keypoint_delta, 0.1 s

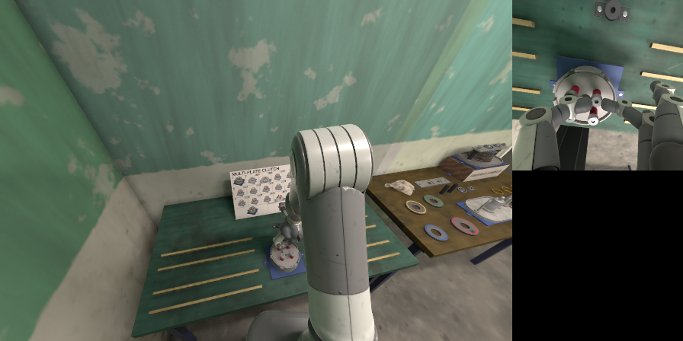R 153 769 422, 0 100 0, 95 0 30, 13, tips 0 -21 158, 30 98 175, 0 16 160, -30 98 175. Base. Camera 865, 0 63 78, 100 0 0

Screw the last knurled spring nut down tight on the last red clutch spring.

R500500499511500513488500488t500511494i500500500m500482490r500500500 B500500500
